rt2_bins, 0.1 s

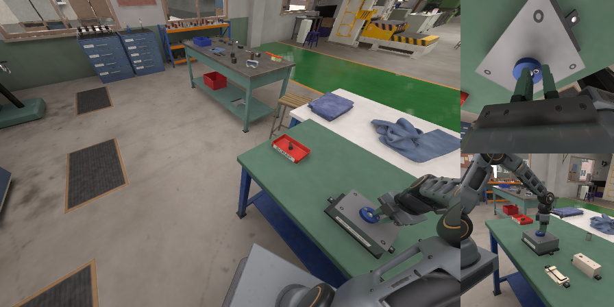R 459 -188 118, 0 1 -100, -85 -53 0, 20. Base. Camera 10 204 684, 60 32 -73, 47 -88 0

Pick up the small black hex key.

0 121 122 130 128 128 146 202 128 128 128
